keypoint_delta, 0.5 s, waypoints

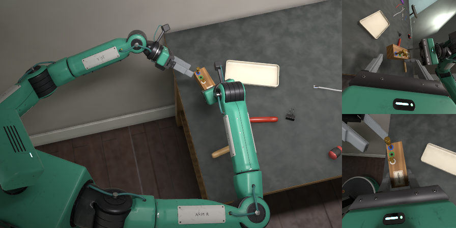R 108 1422 766, -24 83 50, 89 -2 45, 44. L 26 1391 835, 85 42 -31, 8 -69 -72, 92. Camera 1560, -2 90 43, 100 3 0

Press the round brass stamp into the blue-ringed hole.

R500499499508500506491501497 L492566485522364611542433464
